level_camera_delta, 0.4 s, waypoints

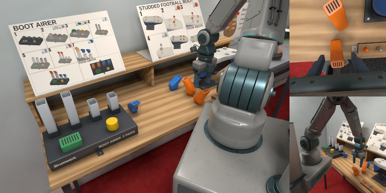R 255 480 811, 0 100 -1, 85 0 52, 66. Base. Camera 603, -3 56 83, 100 5 0

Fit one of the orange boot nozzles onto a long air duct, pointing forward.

R494589501501495500500 B500500500
